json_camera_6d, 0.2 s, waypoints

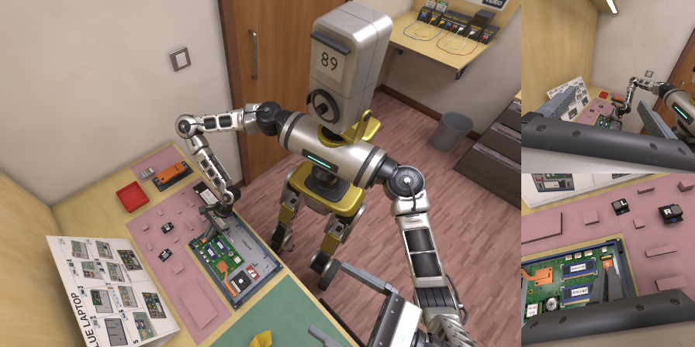R -206 245 1057, -47 80 38, -64 -60 47, 4. L 121 210 450, -81 -40 42, 58 -64 51, 110. Base. Camera 1020, -3 -60 -80
{"right": {"position": [-0.206, 0.245, 1.057], "rotation": [-0.605, 0.027, -0.796, -0.644, -0.604, 0.469], "gripper": 0.004}, "left": {"position": [0.121, 0.210, 0.450], "rotation": [-0.062, -0.651, -0.756, 0.576, -0.642, 0.506], "gripper": 0.110}, "base": [0.000, 0.000, 0.000]}

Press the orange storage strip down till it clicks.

{"right": {"position": [-0.210, 0.238, 1.046], "rotation": [-0.617, 0.049, -0.785, -0.642, -0.608, 0.467], "gripper": 0.034}, "left": {"position": [0.119, 0.211, 0.450], "rotation": [-0.065, -0.650, -0.757, 0.576, -0.644, 0.503], "gripper": 0.110}, "base": [0.000, 0.000, 0.000]}
